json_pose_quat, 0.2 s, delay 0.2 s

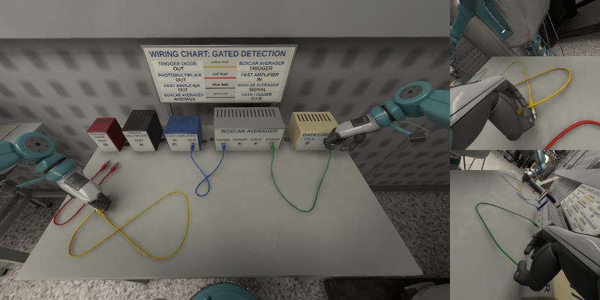R 551 -376 75, 1 -1 -100, 16 99 0, 8, tips 18 31 107, 18 63 108, 7 43 74. L 377 373 12, -6 2 -100, 36 93 0, 0, tips 18 -37 105, 19 -53 107, 7 -43 70. Base. Head 0 49. Camera 172 0 515, 65 0 -76, 0 -100 0
{"right": {"position": [0.551, -0.376, 0.075], "rotation": [0.003, 0.078, 0.997, -0.003], "gripper": 0.008, "thumb": [0.018, 0.031, 0.107], "index": [0.018, 0.063, 0.108], "middle": [0.007, 0.043, 0.074]}, "left": {"position": [0.377, 0.373, 0.012], "rotation": [0.031, -0.183, -0.983, -0.005], "gripper": 0.000, "thumb": [0.018, -0.037, 0.105], "index": [0.019, -0.053, 0.107], "middle": [0.007, -0.043, 0.070]}, "base": [0.000, 0.000, 0.000], "head": [0.000, 0.860]}

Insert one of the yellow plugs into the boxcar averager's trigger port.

{"right": {"thumb": [0.017, 0.031, 0.106]}, "left": {"position": [0.380, 0.363, 0.053], "rotation": [0.030, -0.180, -0.983, -0.005], "thumb": [0.019, -0.039, 0.105], "index": [0.020, -0.049, 0.106], "middle": [0.007, -0.043, 0.065]}}
